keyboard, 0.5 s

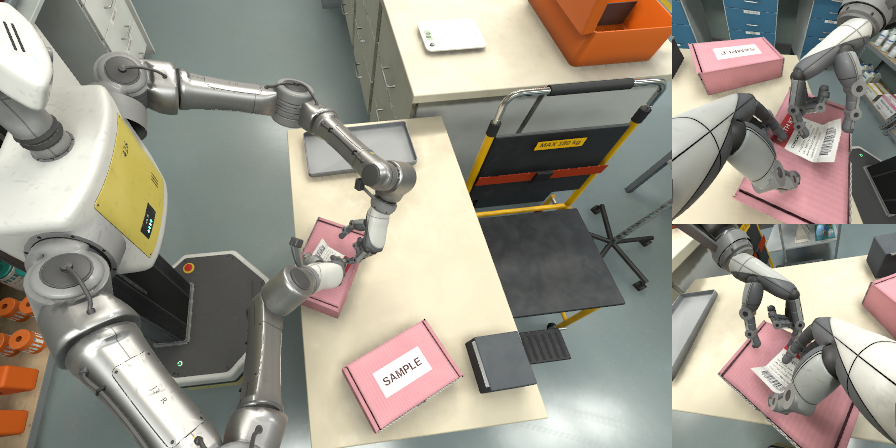R -35 859 377, -24 72 65, 95 32 -1, 31, tips 13 18 134, 16 84 135, 7 47 80, -10 44 72. L 27 876 411, -64 77 2, -23 -22 95, 33, tips 13 -16 134, 18 -82 136, 6 -47 80, -11 -44 71. Base. Camera 1728, 0 88 48, 100 0 0

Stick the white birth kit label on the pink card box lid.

R> a28 f5 w14 i1 q3 x1 L> r1 w1 z7 index -1 -5 0
